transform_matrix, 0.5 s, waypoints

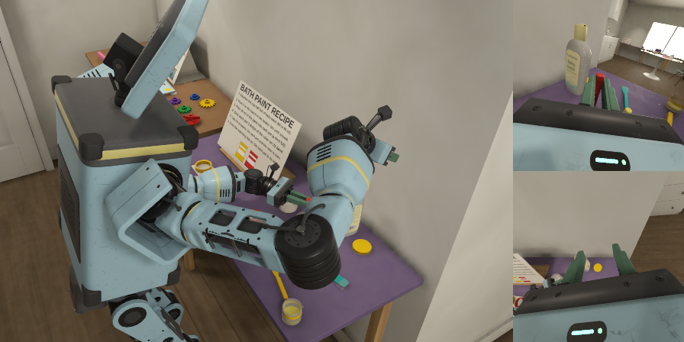R 560 -308 487, 80 16 -57, 21 -98 1, 50. L 544 -37 125, 49 -87 0, -87 -49 0, 13. Base. Camera -165 -948 1127, 39 69 -61, 87 -49 0
right matrix: 0.560 0.207 0.803 0.560 0.129 -0.978 0.162 -0.308 0.819 0.012 -0.574 0.487; gripper: 0.050
left matrix: -0.004 -0.871 0.491 0.544 -0.003 -0.491 -0.871 -0.037 1.000 -0.005 0.000 0.125; gripper: 0.013
base: 0.000 0.000 0.000

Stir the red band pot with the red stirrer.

right matrix: 0.559 0.207 0.803 0.560 0.129 -0.978 0.162 -0.307 0.819 0.013 -0.574 0.487
left matrix: -0.004 -0.871 0.490 0.540 -0.002 -0.490 -0.871 -0.024 1.000 -0.004 0.000 0.125; gripper: 0.000
